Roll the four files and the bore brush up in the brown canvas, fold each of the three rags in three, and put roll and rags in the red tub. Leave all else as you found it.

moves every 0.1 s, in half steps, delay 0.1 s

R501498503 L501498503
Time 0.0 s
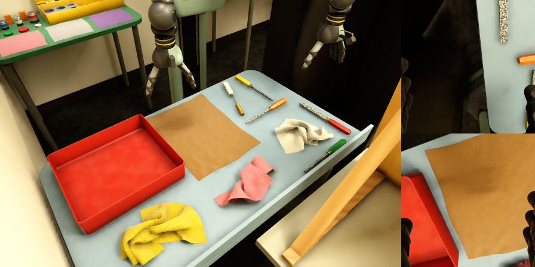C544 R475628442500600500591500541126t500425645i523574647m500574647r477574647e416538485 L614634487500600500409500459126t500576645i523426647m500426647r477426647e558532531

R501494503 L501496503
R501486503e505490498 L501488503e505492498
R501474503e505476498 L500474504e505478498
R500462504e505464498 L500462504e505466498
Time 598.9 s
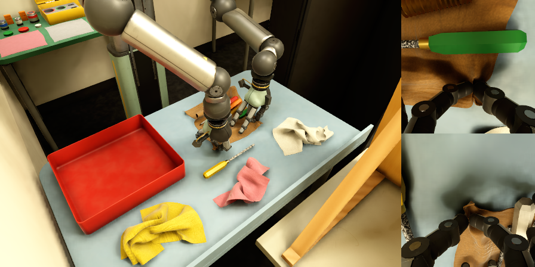C544 R515669412506596526430486570000t500492645i523578645m500508648r477577646e452551400 L549670446499600498583502556000t500515644i523413641m500499646r477415643e521596522

R497494501 L503490502493500510500i500502501
R498494499m500472485 L506490502492500512500t500489495i500504502
R498494499t500517492 L509490501491500513500m500517490
R499494497 L513492502490500515500t500489495
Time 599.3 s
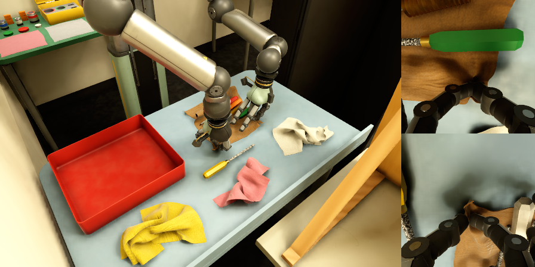C544 R514668412506596526430486570000t500492645i523578645m500508648r477577646e452551400 L550669446491599494583511555000t500512643i523416643m500502644r477415642e518596520

R501494496 L517494499489500517500i500503501e500494467
R501496496 L520494499489500517500i500503501e503492463
R499496494m500473485 L520494499490500515500i500503501m500519489e509490465
R498496496 L514494500491500513500e512490472
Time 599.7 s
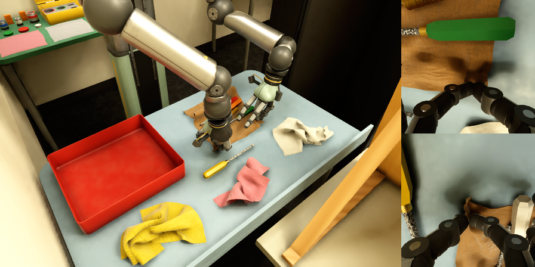C544 R515667411506596526430486570000t500492645i523578645m500508648r477577646e452550399 L554668445479597486580525554000t500513643i523421644m500501645r477414642e518595514

R498496496 L510496499493500510500t500491496i500504502m500513491r500499499e510492478
L507496500497500505500t500498499i500507503m500503497r500502501e508494488
Lt500501500i500501500m500499499r500497498e505496496
Li500493497m500499500r500492495
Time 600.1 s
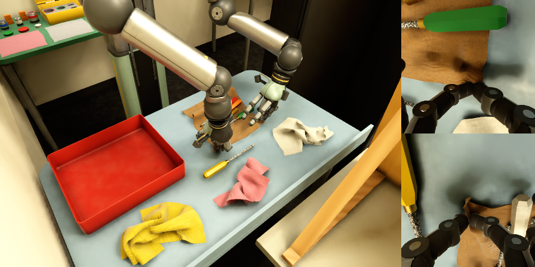C544 R515667410506596526430486570000t500492645i523578645m500508648r477577646e452550399 L556667445472594481578534552000t500513643i523425646m500500645r477417644e519594509

Lt500501500i500488494r500489493
Lt500503501i500474483m500496502r500481486
Lt500499501i500478485
L493498503t500499501
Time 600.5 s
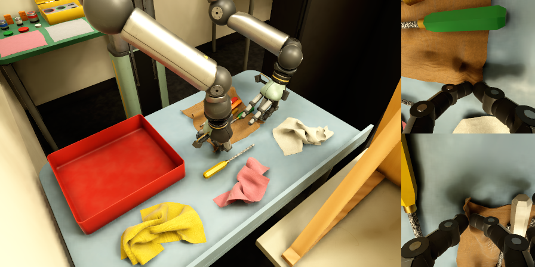C544 R515667410506596526430486570000t500492645i523578645m500508648r477577646e452550399 L556667445472594481578534552000t500515644i523413640m500498646r477407638e519593509

L486498507502500497500t500498500m500499500
L477496513504500493500t500497500e462510506
L468496520506500492500t500496500e447512511
R497498501 L468496520506500492500e451510516
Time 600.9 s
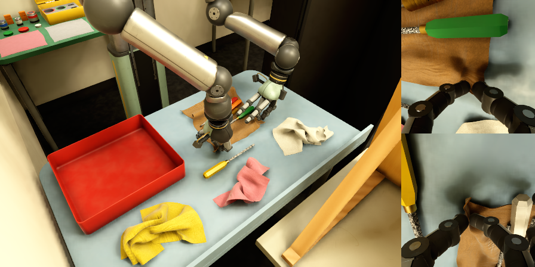C544 R515667410506596526430485570000t500492645i523578645m500508648r477577646e452550399 L554667446474595483579531553001t500513644i523398629m500495647r477399630e515595510

L473498516504500493500t500496500m500501500e465508517
L483502511t500496500
L492508504501500498500t500496500
L499512502t500498499m500504498r500499499
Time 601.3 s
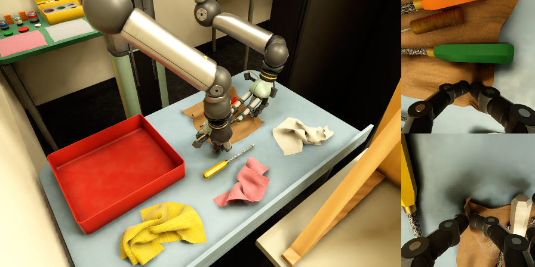C544 R515667410506596526430486570000t500492645i523578645m500508648r477577646e452550399 L549667450478597485580526554000t500510645i523398629m500494647r477399630e506596513

L499512502t500497498i500504504m500507497r500501501
Lt500493497i500505504m500514494r500503502
Lt500488494i500506505m500521489r500505504
L499498502t500486493i500506505m500522487r500506505
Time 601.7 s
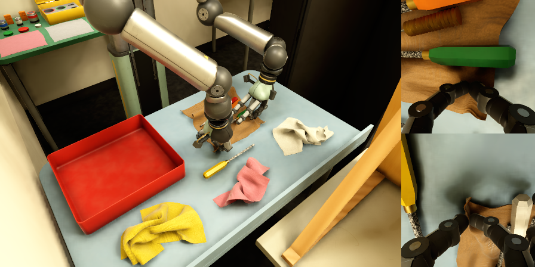C544 R515667410506596526430486570000t500492645i523578645m500508648r477577646e452550399 L549670450479597486580526554000t500509645i523399630m500495647r477399631e508597516

Li500506505r500506505
L499498502i500507505r500506505
Li500507505m500521488r500506504
hold
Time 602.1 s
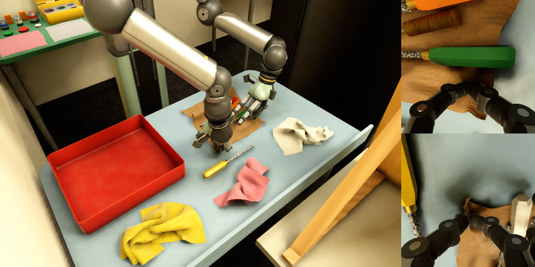C544 R515667410506596526430486570000t500492645i523578645m500508648r477577646e452550399 L549670450479597486580526554000t500509644i523407637m500497646r477407637e508597516

Li500505503r500503502
Li500503502r500504502
Li500502501r500504502
Li500502501r500503502
Lr500504502
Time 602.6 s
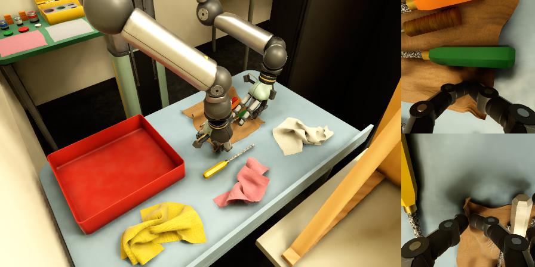C544 R515667410506596526430486570000t500492645i523578645m500508648r477577646e452550399 L549669450479597486580526554000t500509644i523413641m500497646r477414641e508597516

Li500502501
L497502501i500502501r500502501
L499508502i500502501r500502501
L501506503i500502501r500502501
L502504504i500502501
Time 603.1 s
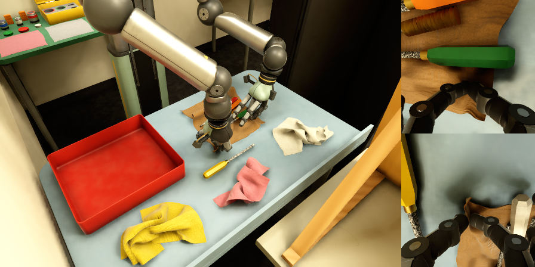C544 R515667410506596526430486570000t500492645i523578645m500508648r477577646e452550399 L549670450479597486580525554000t500507643i523417643m500496646r477418644e508597517

L506504506
L509504508i500502501r500501500
L512504510r500501500
L514502512r500502500
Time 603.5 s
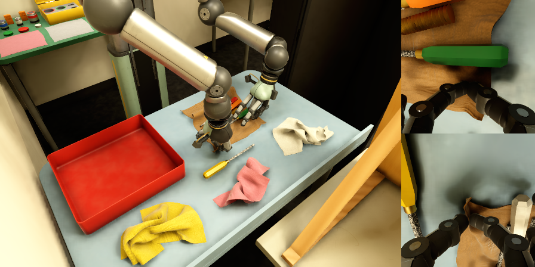C544 R515667410506596526430486570000t500492645i523578645m500508648r477577646e453550399 L550670450479597485580526554000t500507643i523418644m500496646r477420644e509597517

L513502513i500501500r500502501
L513502513
L514502514i500501500
L513502513i500502501m500523487
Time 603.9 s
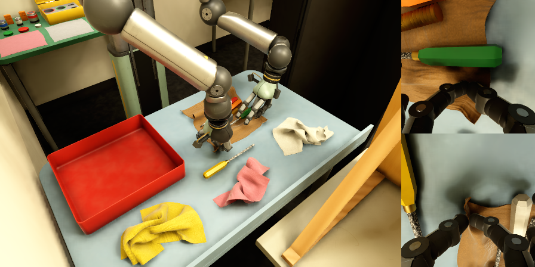C544 R515667410507596526430486570000t500492645i523578645m500508648r477577646e453550399 L553670452479597485580526554000t500506643i523420644m500495647r477422645e511597516

L511502509t500489495i500502501
L507502507
L504502508
hold
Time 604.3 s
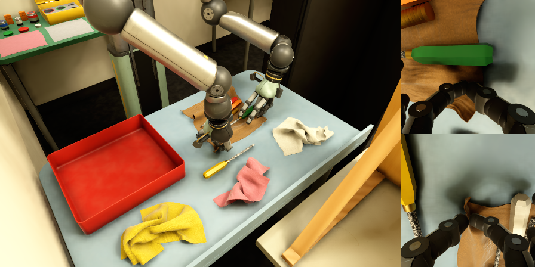C544 R515667410507596526430486570000t500492645i523578645m500508648r477577646e453550399 L555670453479597485580526554000t500506643i523422645m500495647r477422645e512597516

hold
R499500504r500501499
R502502508t500511494i500505497m500480489r500506497
Rt500499497i500514492m500496495r500514492
Rt500490499i500518489m500508498r500518489
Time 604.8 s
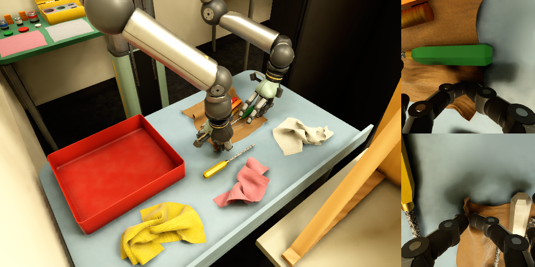C544 R515667411507596526430486570000t500492645i523579645m500508648r477578645e453550400 L555670453479597485580526554000t500506643i523422645m500495647r477422645e512597516

Rt500488500i500518489m500510499r500517489
Rt500488501i500513490m500511501r500514490
Rt500494501i500508494m500506501
Rt500498500m500502500
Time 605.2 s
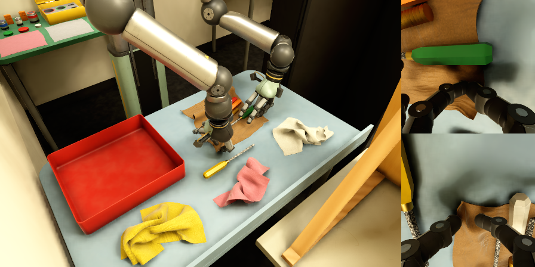C544 R515668411506596526430486570017t500482645i523599632m500517646r477599632e453550400 L556670454479597485580526554000t500506643i523422645m500495647r477422645e512597516

hold
Rt500501500
hold
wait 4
R499484502
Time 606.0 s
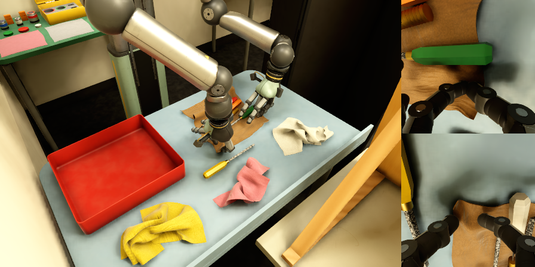C544 R516668411506596526430486570020t500480645i523603629m500518646r477602629e453550400 L556670454479597485580526554000t500506643i523422645m500495647r477422645e512597516

R501468503
R501462503
R500464507
R506476521
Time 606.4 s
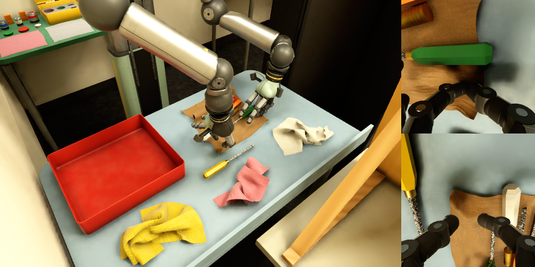C544 R516662411506596526430486570020t500480645i523603629m500518646r477602629e452547397 L556670454479597485580526554000t500506643i523422645m500495647r477422645e512597516

R512490537497500501500
R517496557494498501500
R521496569494498501500
R521496569496500499500
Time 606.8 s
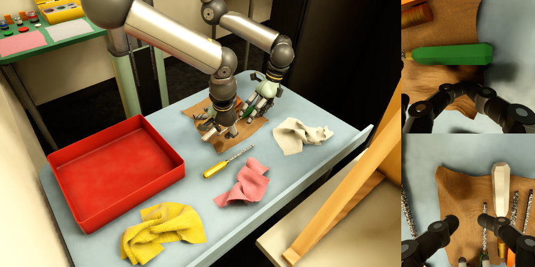C544 R519659421506597524430487570020t500480645i523603629m500518646r477602629e453546398 L556670454479597485580526554000t500506643i523422645m500495647r477422645e512597516

R520500561496500499500
R516508549
R513514538
R510516525
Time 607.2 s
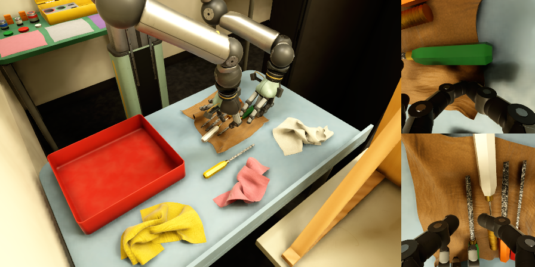C544 R523660433506598521430489570020t500480645i523603629m500518646r477602629e458548403 L556670454479597485580526554000t500506643i523422645m500495647r477422645e512597516

R507516519
R503510509
hold
hold
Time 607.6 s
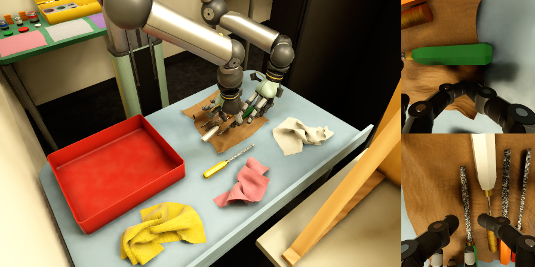C544 R525663436506598521430489570020t500480645i523603629m500518646r477602629e461551407 L556670454479597485580526554000t500506643i523422645m500495647r477422645e512597516

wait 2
R497504501m500499500
R497510501497500501500t500503499i500499501m500495499r500499500
R499518502496500502500t500501500i500499500m500499500r500500499
R499520502496500502500t500503499m500496499r500500499
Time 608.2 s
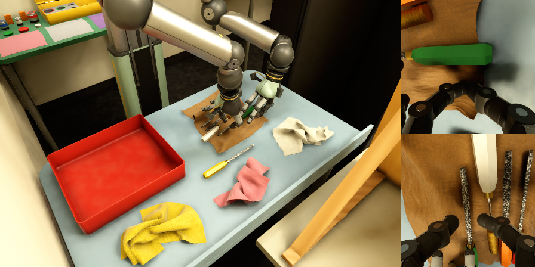C544 R525664436506598521429489570019t500481645i523603629m500517646r477602630e461551407 L556670454479597485580526554000t500506643i523422645m500495647r477422645e512597516

R498518503496500502500t500507498i500498502m500490497r500497503
R497514501t500501500i500503498m500498500r500501500
Rt500499501i500503497m500503501
Ri500504496
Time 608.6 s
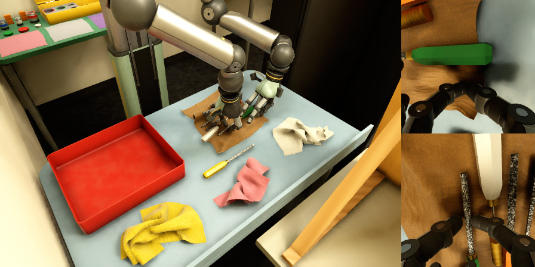C544 R525669436504598518430490570007t500485644i523599632m500510645r477601630e463553411 L556670454479597485580526554000t500506643i523422645m500495647r477422645e512597516

hold
R499498502i500503498
hold
Rt500502500i500503497m500499500
